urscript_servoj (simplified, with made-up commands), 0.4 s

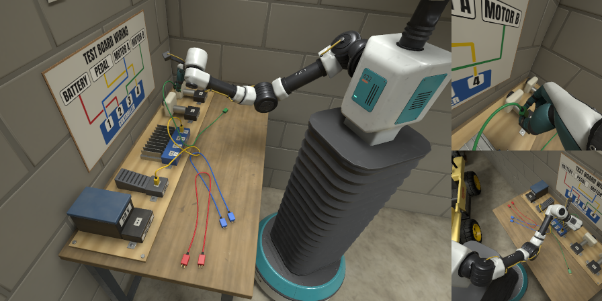R joints 42 20 74 -29 -98 87, 548 -515 234, 29 -17 -94, -21 -97 11, 7, tips 15 32 124, 15 62 126, 7 45 64, -10 43 57, -22 42 52. Torso joints 427. Base. Camera 733 465 782, -30 -67 -68, -93 36 6
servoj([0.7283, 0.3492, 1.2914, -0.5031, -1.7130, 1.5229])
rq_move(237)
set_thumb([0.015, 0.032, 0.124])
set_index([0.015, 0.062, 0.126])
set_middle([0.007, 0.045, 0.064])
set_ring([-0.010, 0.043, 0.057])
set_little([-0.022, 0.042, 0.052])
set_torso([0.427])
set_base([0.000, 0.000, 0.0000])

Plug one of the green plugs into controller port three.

servoj([0.5422, 0.1026, 1.3545, -0.8009, -1.5977, 2.0014])
rq_move(255)
set_thumb([0.016, 0.040, 0.122])
set_index([0.016, 0.053, 0.123])
set_middle([0.006, 0.045, 0.063])
set_ring([-0.010, 0.043, 0.056])
set_base([0.000, 0.000, -0.0001])
